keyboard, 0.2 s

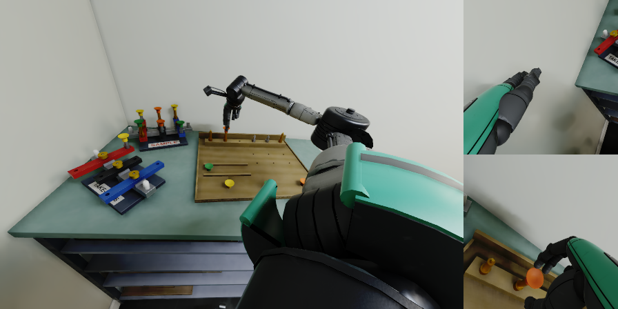R 11 315 667, 0 100 1, -6 -1 100, 42, tips 15 18 125, 24 75 126, 6 75 126, -10 40 66, -22 39 59. L -344 112 -1, -1 100 -1, 82 0 -57, 29, tips 55 -104 74, 27 -143 97, 4 -154 102, -18 -145 97, -39 -121 88. Base. Head -55 31. Camera 1303, 6 58 81, 99 -11 0

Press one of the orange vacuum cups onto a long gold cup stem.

R> d2 f2 s13 x1
